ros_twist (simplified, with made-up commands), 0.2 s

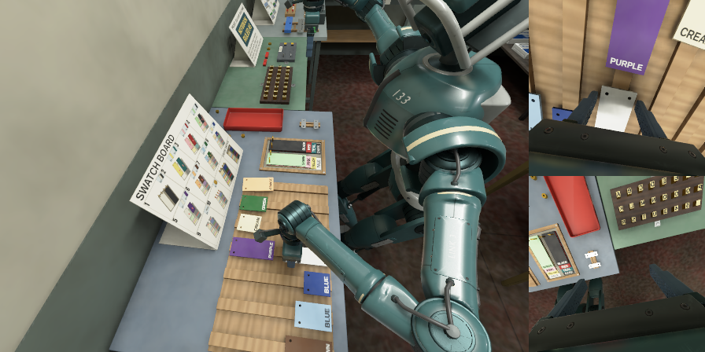R 333 -377 1088, 0 0 -100, -1 -100 0, 110. L 349 329 825, -1 0 -100, -1 -100 0, 66. Base. Camera 361 584 1515, 12 -60 -79, -99 -13 -5

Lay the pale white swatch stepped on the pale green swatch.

right_twist: {linear: {x: 0.000, y: 0.000, z: 0.000}, angular: {x: 0.00, y: 0.00, z: 0.00}}
right_gripper: {position: 0.110}
left_twist: {linear: {x: 0.000, y: 0.000, z: 0.000}, angular: {x: 0.00, y: 0.00, z: 0.00}}
left_gripper: {position: 0.046}
cmd_vel: {linear: {x: 0.000, y: 0.000}, angular: {z: 0.00}}
